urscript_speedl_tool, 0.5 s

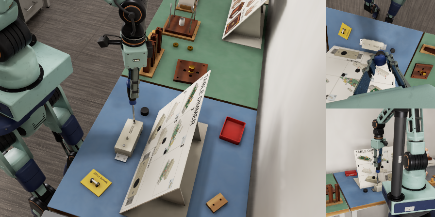R -42 680 668, 0 100 1, -20 -1 98, 31. Base. Camera 1750, 6 76 65, 100 -7 0

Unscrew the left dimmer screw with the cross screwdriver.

speedl(in_tool([-0.001, 0.000, 0.001, 0.00, 0.00, 0.25]), a=5)
rq_move(254)
set_base([0.000, 0.000, 0.000])
